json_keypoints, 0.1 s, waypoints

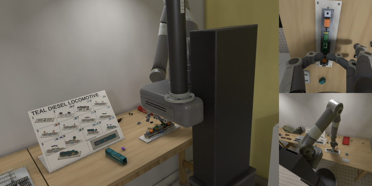R 403 -121 65, -3 0 -100, 99 10 -3, 4, tips 0 -16 158, 30 97 176, 0 11 161, -30 98 175. Base. Camera -531 580 596, 82 -50 -29, -54 -84 -9
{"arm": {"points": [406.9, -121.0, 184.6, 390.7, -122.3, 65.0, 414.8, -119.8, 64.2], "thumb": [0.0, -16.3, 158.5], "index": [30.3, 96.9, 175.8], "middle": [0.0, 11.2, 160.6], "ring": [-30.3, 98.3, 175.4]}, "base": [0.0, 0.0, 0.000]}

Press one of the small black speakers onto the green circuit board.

{"arm": {"points": [406.5, -121.0, 181.8, 391.6, -121.5, 62.3, 412.3, -119.6, 61.5], "thumb": [0.0, -9.6, 155.1], "index": [30.3, 96.6, 176.0], "middle": [0.0, 1.1, 155.1], "ring": [-30.3, 98.2, 175.5]}}
